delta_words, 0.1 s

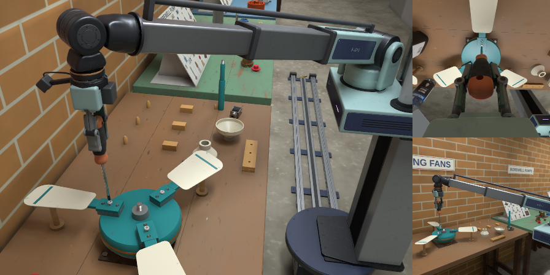R -220 438 669, 0 100 0, 9 0 100, 34. Base. Camera 1601, 1 54 84, 100 -2 0

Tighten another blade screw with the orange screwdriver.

R right 1 near 1 ccw 24 close 9 B500500500
